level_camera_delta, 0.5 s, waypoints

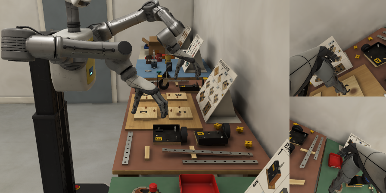R 8 434 1087, 4 100 0, 93 -4 -37, 104, tips 9 -10 133, 25 112 135, 7 113 135, -11 113 131. L 209 434 1558, 0 100 -2, -100 0 -4, 97, tips 9 5 134, 25 -107 136, 6 -108 135, -11 -108 131. Base. Camera 1508, -1 33 95, 100 2 0

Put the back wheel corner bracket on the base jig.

R499500500501500500500t500500500i500500500m500500500r500500500 L460550450488440505463t504480499i500520499m500521500r500521500 B501500500
